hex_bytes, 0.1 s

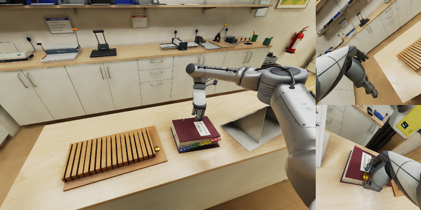R 224 501 541, -2 100 1, -14 0 -99, 33, tips 15 26 134, 26 76 136, 7 75 135, -11 44 71. L -565 211 175, 0 100 0, 21 0 -98, 104, tips 9 10 133, 25 -112 135, 6 -113 135, -11 -113 131. Base. Head -12 38. Camera 588, 0 62 79, 100 0 0

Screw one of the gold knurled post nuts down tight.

8047F480680D8017CBAD8800800800800800800800800800800800800800800800800800800000800800800800800800800800800800800800800800800800800
